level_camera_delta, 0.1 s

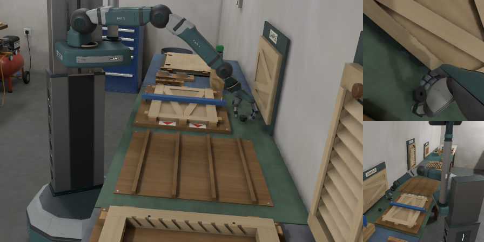R 338 638 1708, 0 100 0, 99 0 -13, 45, tips 15 17 124, 24 77 125, 6 77 125. Base. Camera 643, 3 37 93, 100 -8 0

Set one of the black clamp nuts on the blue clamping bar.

R500500500500500500488t500509500i500491500m500492500 B500500500
